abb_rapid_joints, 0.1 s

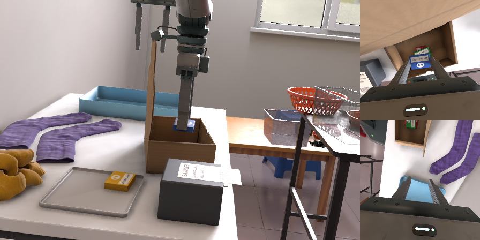R joints 98 47 -116 94 -86 69 -55, 635 -335 244, 0 0 -100, 98 17 0, 60. L joints 79 2 -113 90 77 -67 92, 507 -92 101, 0 0 -100, -3 -100 0, 67. Torso joints 879. Camera 463 954 374, 5 -97 -25, -99 -8 9
T_ROB_R: MoveAbsJ [97.8,47.1,-116.1,94.0,-86.1,69.1,-55.0], vmax, fine, tool0;
T_ROB_R: g_MoveTo 59.7;
T_ROB_L: MoveAbsJ [78.6,1.5,-112.6,90.0,77.4,-67.4,91.7], vmax, fine, tool0;
T_ROB_L: g_MoveTo 66.5;
Set_torso [879.1];

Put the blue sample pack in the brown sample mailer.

T_ROB_R: MoveAbsJ [97.8,47.0,-116.1,94.0,-86.1,69.1,-54.9], vmax, fine, tool0;
T_ROB_L: MoveAbsJ [74.5,-0.8,-113.6,84.5,74.6,-65.6,93.6], vmax, fine, tool0;
T_ROB_L: g_MoveTo 65.4;
